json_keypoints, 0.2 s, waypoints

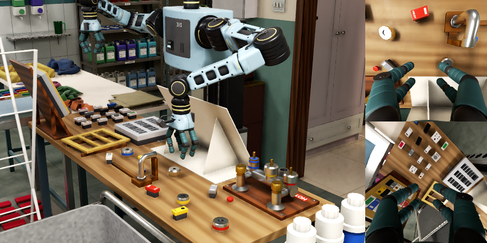R 321 -400 355, 0 0 -100, -71 71 0, 27, tips 19 -22 131, 19 22 131, -19 22 131, -19 -22 131. L 295 340 118, 0 1 -100, 9 -100 -1, 45, tips 18 31 130, 19 -31 131, -19 -30 131, -19 30 131. Base. Camera 1011 1592 684, -47 -83 -31, -87 50 -1
{"right": {"points": [321.9, -400.1, 474.8, 338.2, -416.6, 354.8, 304.7, -383.3, 354.9], "thumb": [18.6, -21.7, 131.2], "index": [18.6, 21.7, 131.3], "middle": [-18.6, 21.7, 131.3], "ring": [-18.6, -21.8, 131.3]}, "left": {"points": [295.2, 339.4, 237.8, 297.7, 308.0, 117.5, 291.8, 372.6, 118.0], "thumb": [18.2, 30.5, 130.4], "index": [18.6, -30.5, 130.8], "middle": [-18.6, -30.1, 130.8], "ring": [-18.6, 29.9, 130.7]}, "base": [0.0, 0.0, 0.000]}

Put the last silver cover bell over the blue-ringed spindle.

{"right": {"points": [321.9, -400.1, 474.8, 338.0, -416.6, 354.7, 304.5, -383.3, 354.9], "thumb": [18.6, -21.9, 131.3], "index": [18.6, 21.7, 131.4], "middle": [-18.6, 21.7, 131.4], "ring": [-18.6, -21.7, 131.4]}, "left": {"points": [286.9, 298.5, 214.4, 282.9, 265.6, 94.6, 290.1, 330.4, 94.3], "thumb": [18.2, 30.7, 130.4], "index": [18.6, -30.9, 130.9], "middle": [-18.6, -30.5, 130.8], "ring": [-18.6, 30.2, 130.7]}, "base": [-0.2, -0.1, 0.000]}
